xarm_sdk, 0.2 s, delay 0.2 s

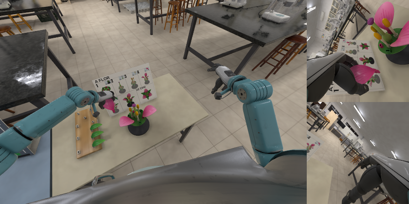R 442 -400 1146, 47 -9 -88, 87 -15 47, 96, tips 15 -12 123, 21 106 124, 4 106 125. L 542 160 989, 20 18 -96, -66 75 0, 47, tips 15 -12 124, 21 -79 125, 4 -68 125. Base. Head -13 53. Camera 95 -17 1537, 58 -14 -80, -23 -97 0
right.set_servo_cartesian([442.0, -399.7, 1145.9, 151.7, 0.5, 79.9])
right.set_gripper_position(850)
right.move_thumb(15.0, -12.0, 123.1)
right.move_index(21.2, 105.7, 124.2)
right.move_middle(4.0, 106.3, 125.3)
left.set_servo_cartesian([542.1, 160.3, 989.1, 179.8, 15.9, -139.0])
left.set_gripper_position(413)
left.move_thumb(15.1, -11.8, 124.3)
left.move_index(21.2, -78.6, 125.4)
left.move_middle(4.1, -68.3, 125.4)
base.move(0.0, 0.0, 0.0)
head.move(-13.1, 53.4)

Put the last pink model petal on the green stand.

right.set_servo_cartesian([442.2, -399.8, 1145.9, 151.6, 0.4, 79.9])
right.move_index(21.2, 105.6, 124.3)
left.set_servo_cartesian([569.6, 54.0, 1017.4, 179.9, 16.2, -161.2])
left.set_gripper_position(280)
left.move_thumb(15.1, -18.6, 124.2)
left.move_index(21.1, -75.0, 125.3)
left.move_middle(4.2, -65.6, 124.8)
base.move(0.2, 0.0, 0.0)
